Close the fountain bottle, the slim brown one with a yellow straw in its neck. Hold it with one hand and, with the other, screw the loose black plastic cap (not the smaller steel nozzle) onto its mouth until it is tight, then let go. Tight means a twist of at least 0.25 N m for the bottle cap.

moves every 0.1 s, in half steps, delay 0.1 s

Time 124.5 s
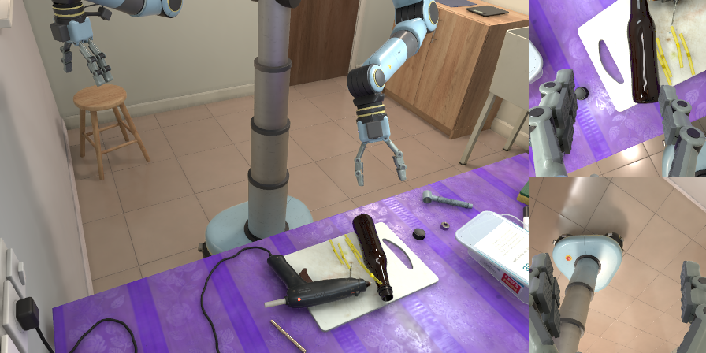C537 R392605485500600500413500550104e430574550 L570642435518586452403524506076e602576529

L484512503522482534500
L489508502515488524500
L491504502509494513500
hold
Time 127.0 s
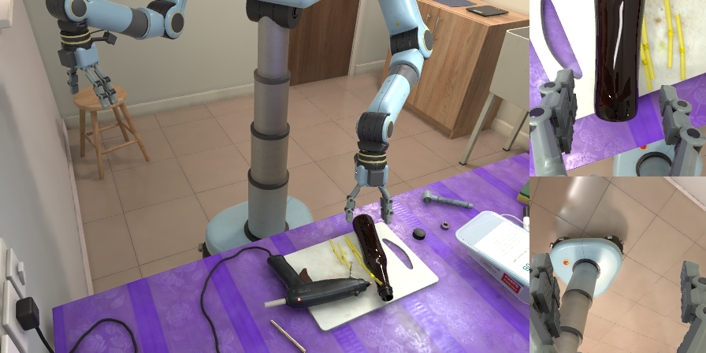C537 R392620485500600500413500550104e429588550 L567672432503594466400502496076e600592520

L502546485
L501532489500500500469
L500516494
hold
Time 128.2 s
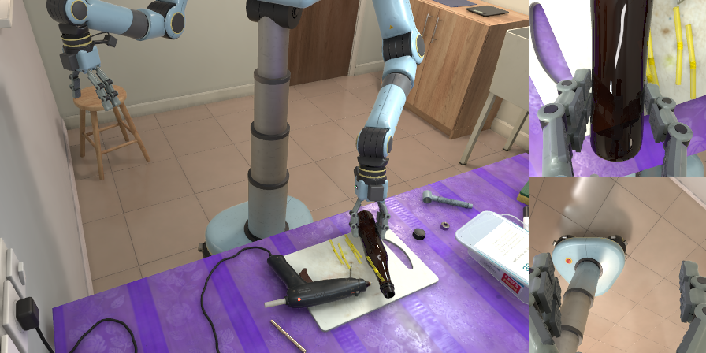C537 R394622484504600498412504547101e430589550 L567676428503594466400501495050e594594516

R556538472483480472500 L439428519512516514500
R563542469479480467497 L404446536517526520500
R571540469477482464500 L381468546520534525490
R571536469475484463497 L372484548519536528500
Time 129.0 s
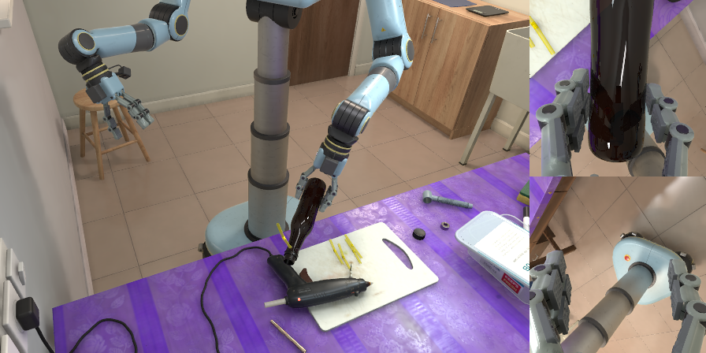C537 R420636473549584478417553519088e431591554 L529661441466594490409471531053e588597516

R560506477474500461500 L367482542505536536500
R555502478474504461497 L368476541502534536500
R550496478474508461500 L371470538500534537500
R542494479475510463496 L371464538498532537495
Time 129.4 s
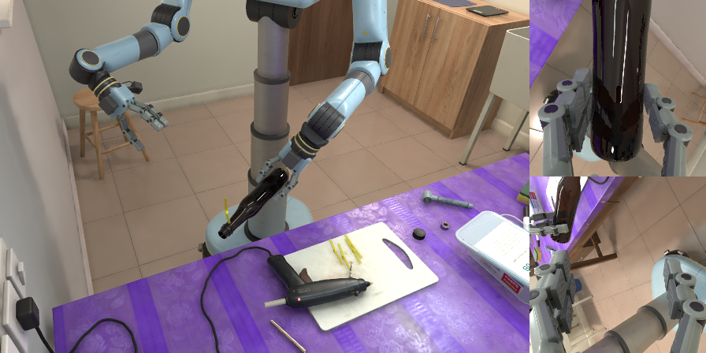C537 R432637468569563465435576508082e432593556 L503658449445583503428451549048e574601517

R534492481477514464500 L374460539495530537500
R527490482480516465500 L380458539493528538500
R517492485484516469500 L393456536493526535500
R511494488487514477500 L410460531494522529500
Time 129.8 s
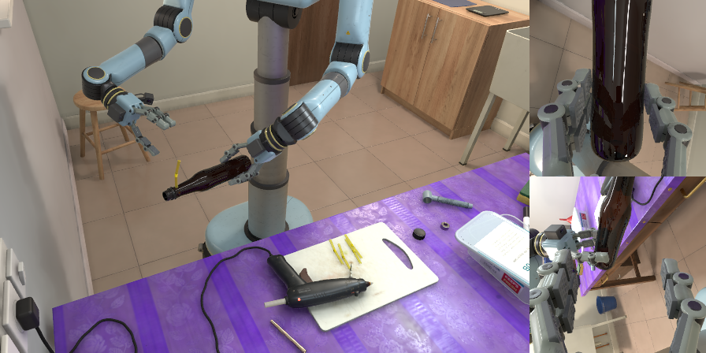C537 R439635464578539451456590501078e434594559 L478650456427568513454438564049e560602518

R506496492491510484500 L433468521496514522500
R503496495492508488500 L455478515498510515500
R500496497 L477486507
hold
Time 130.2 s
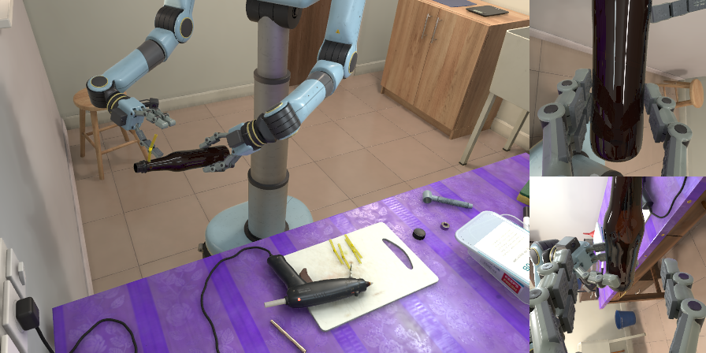C537 R440635462578527443466594498078e434595560 L466644460420558519469435570049e551602518

L498500501498500501500
L501500502
hold
R507502496502500499500
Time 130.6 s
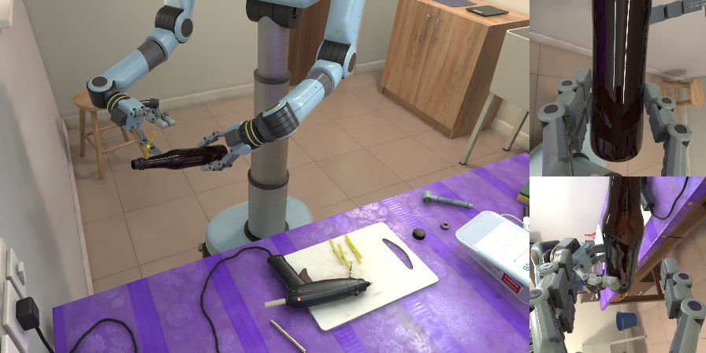C537 R440635462578527443466594498078e434595560 L465644460420557519470435570049e550602518

R519508488503502497500
R537518473502504496500 L500500500
R554524461502504496500
R561526454502504496500
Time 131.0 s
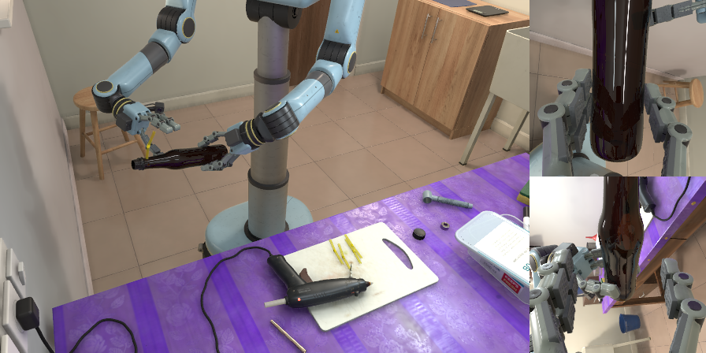C537 R445637459577525442468595500077e436594558 L465644460420557518470435570049e551602518

R560524456
R551518464
R536512474
R522506486500502500468
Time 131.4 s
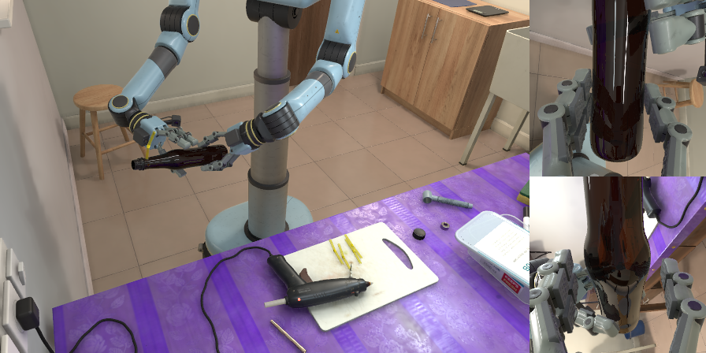C537 R456641451577524441470595501078e440591550 L465644460420557518470435570049e551602518

R509502495
hold
hold
R500500500
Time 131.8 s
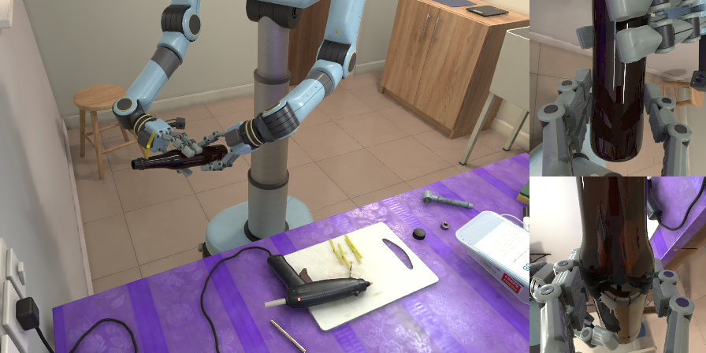C537 R458642449577524441470595501052e442590548 L465644460420557519470435570049e551602518

hold
L500498500500500500527
R500500500501498502494
hold
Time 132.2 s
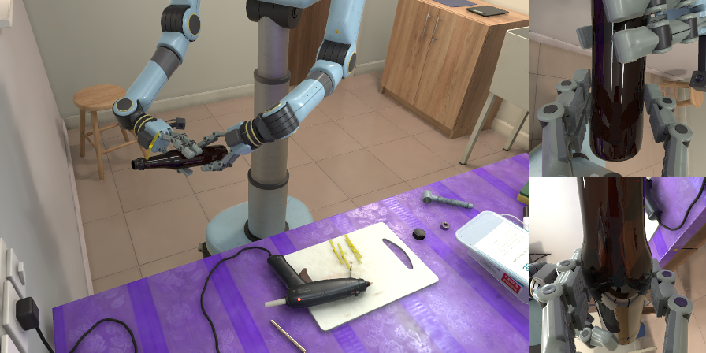C537 R458642449577524441470595501049e441590548 L465644460420557519470435570054e551602518

R500498500500500500500 L501500502
hold
hold
L509494498
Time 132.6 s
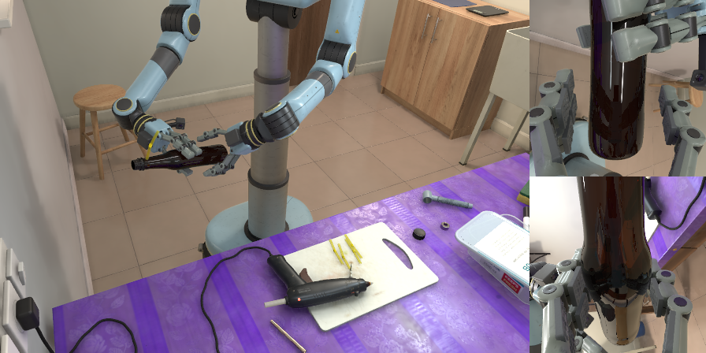C537 R458642449577525441470595501048e441590548 L465644460420557519470435570076e551602518

L522486491
L545476485502498499500
L571468481503496497500
L595476478508492491500
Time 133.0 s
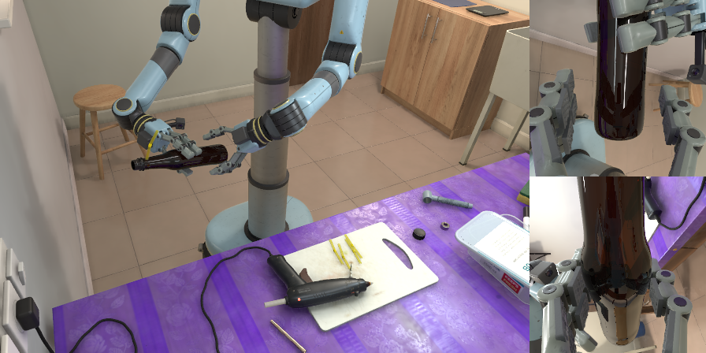C537 R458642449577525441470595501048e441590548 L471641458420557518469435569076e554602518

L615498476512486484500
R498502501498498504500 L625520476517480477500
R497504500495496510500 L629536480522474473500
R496508498490492519500 L627544481523472469500
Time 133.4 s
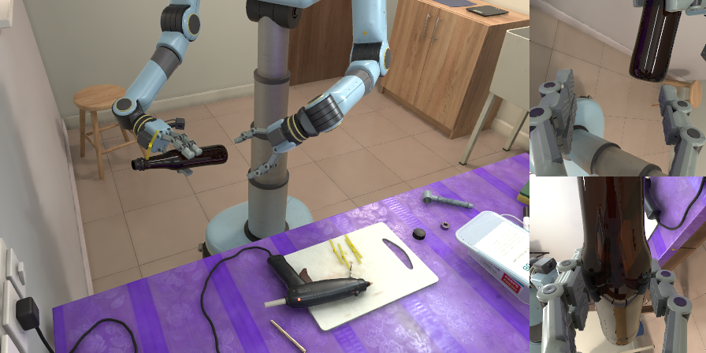C537 R458643449577526441469595500048e441590547 L494641454426565516454434559076e573601515

R494512500487488527500 L627548481522470467500
R492516499482484537500 L627546481522468467495
R486520499479480545500 L629544483519466467500
R482520497477476550500 L630540482518466466493
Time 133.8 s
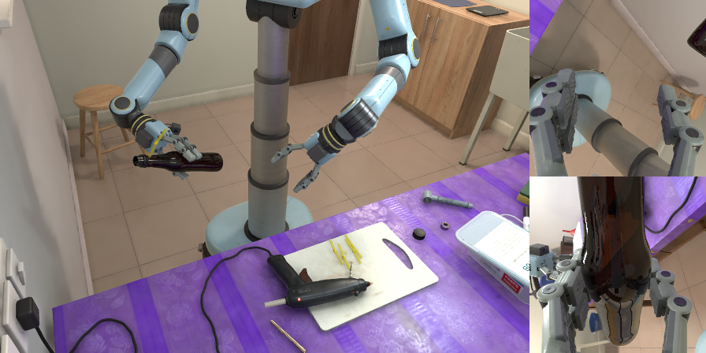C537 R457645449576535445451586487048e441589546 L520650450438578512430438536071e591595513

R477522499477474552500 L630536482516466467500
R475522498477472552500 L632530480513464467496
R472520498477470552500 L633526482512464465500
R469518498477468552500 L633520479511464467496
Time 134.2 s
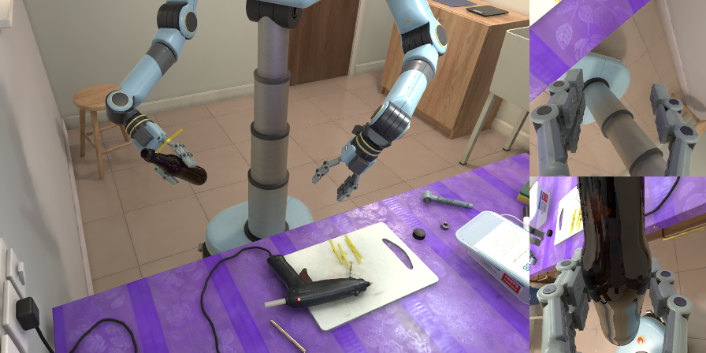C537 R452650449570552451429560462048e440587544 L546657447455589509412454510063e605587511

R466516498478466551500 L633518476508462466500
R463516498478466551500 L633516476505462466496
R460512497480464550500 L634512473504462468500
R458510497481464548500 L632510472502462469496
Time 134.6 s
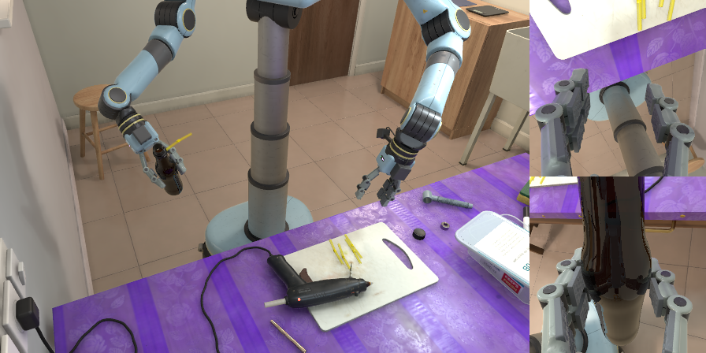C537 R445653448560568457426525437048e439585541 L573661443474596505405475483054e615578509

R456506496484464546500 L632510469499462469500
R460506497487468543500 L621518474498466470500
R465502499489472536500 L603528478496472474500
R473502500493478528500 L571538490497480481500
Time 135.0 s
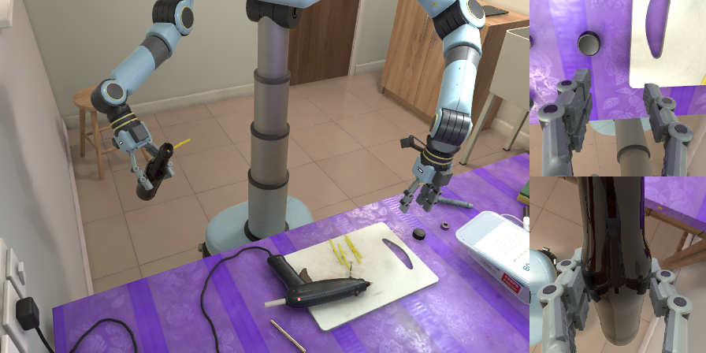C537 R437655447547580462440497420048e438583539 L598664437493600501409494460050e620571506

R479500500495484518500 L536540498499490487500
R489500499496490511500 L507532505500496494500
R494500500 L497516503
hold
